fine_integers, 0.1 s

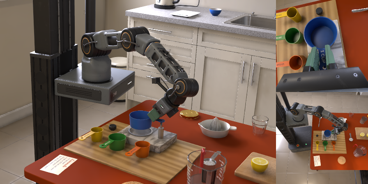R 466 -305 125, -65 11 -75, 17 99 0, 19. Base. Camera 997 -1848 818, -34 87 -35, 93 38 4
46604,-30546,12501,-2003,-24110,-818,1896,0,0,0

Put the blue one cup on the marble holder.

46539,-30473,12093,-2004,-24104,-817,0,11,0,-6
